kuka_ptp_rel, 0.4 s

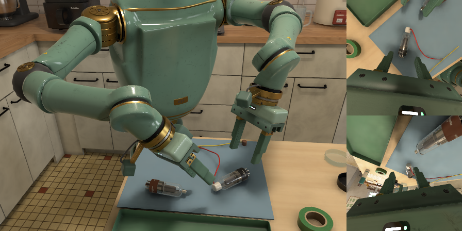R joints 83 51 -71 86 122 -74 128, 607 -213 69, 24 57 -79, -94 -7 -34, 50. L joints 108 -7 -106 47 140 -82 167, 600 -87 79, 2 -28 -96, -100 -7 0, 58. Torso joints 255. Camera 1011 -487 484, -77 41 -49, 48 88 -2

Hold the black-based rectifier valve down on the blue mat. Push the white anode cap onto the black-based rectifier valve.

R: PTP_REL {A1 2.15, A2 1.13, A3 0.68, A4 -0.53, A5 2.88, A6 -3.27, A7 0.52}
L: PTP_REL {A1 3.05, A2 0.59, A3 -0.22, A4 0.74, A5 3.09, A6 -2.02, A7 0.88}
